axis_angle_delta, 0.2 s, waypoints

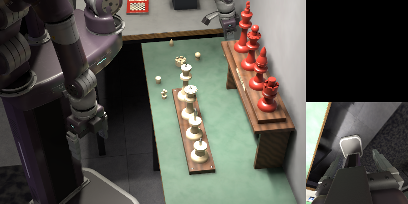R 315 -151 202, 0 0 -100, 0 -100 0, 94. L 255 682 77, 12 13 -98, 72 -70 0, 52. Base. Camera 1049 -726 1163, -49 57 -66, 77 64 -2

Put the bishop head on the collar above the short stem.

right position: 0.0 0.0 0.0
left position: 0.1 -0.1 -0.9; rotation: 0.98 -0.03 0.19 0.1
base: 0.0 0.0 0.0
